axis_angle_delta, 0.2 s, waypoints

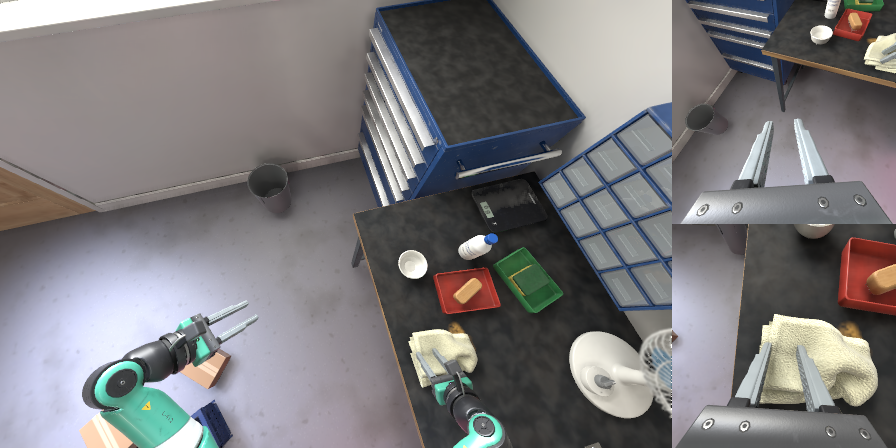R 165 -256 782, 46 10 -88, 20 -98 0, 36. L 273 206 943, 43 -51 -74, -76 -65 0, 30. Base. Head 0 69. Camera 256 0 1556, 36 0 -93, 0 -100 0

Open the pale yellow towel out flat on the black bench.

right position: 0.2 0.0 -0.6; rotation: -0.83 0.03 -0.55 0.1
base: 0.0 0.0 0.0
